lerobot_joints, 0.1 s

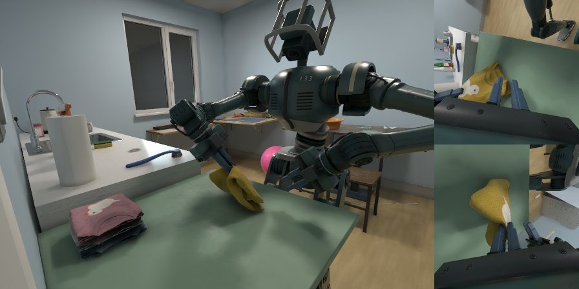R joints 75 10 -68 57 104 -101 -35, 483 5 973, -47 37 -80, -87 -1 50, 6. L joints 51 68 -70 117 -66 47 -149, 371 135 920, 1 -79 -62, -6 61 -79, 18. Torso joints 403. Base. Camera 918 419 1182, -66 -71 -23, -72 69 -5
{"right_j1.pos": 75.3, "right_j2.pos": 9.9, "right_j3.pos": -68.3, "right_j4.pos": 57.4, "right_j5.pos": 104.4, "right_j6.pos": -101.0, "right_j7.pos": -35.3, "right_grip.pos": 6, "left_j1.pos": 50.7, "left_j2.pos": 67.6, "left_j3.pos": -69.9, "left_j4.pos": 117.2, "left_j5.pos": -65.8, "left_j6.pos": 47.5, "left_j7.pos": -148.8, "left_grip.pos": 17, "t1.pos": 403.0, "forward.pos": 0.0, "left.pos": 0.0, "turn_left.pos": 0.0}

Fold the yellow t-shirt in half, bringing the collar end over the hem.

{"right_j1.pos": 77.6, "right_j2.pos": 8.6, "right_j3.pos": -68.6, "right_j4.pos": 54.2, "right_j5.pos": 105.9, "right_j6.pos": -102.7, "right_j7.pos": -36.4, "right_grip.pos": 7, "left_j1.pos": 50.7, "left_j2.pos": 67.6, "left_j3.pos": -69.9, "left_j4.pos": 117.2, "left_j5.pos": -65.8, "left_j6.pos": 47.5, "left_j7.pos": -148.8, "left_grip.pos": 17, "t1.pos": 403.1, "forward.pos": 0.0, "left.pos": 0.0, "turn_left.pos": 0.0}
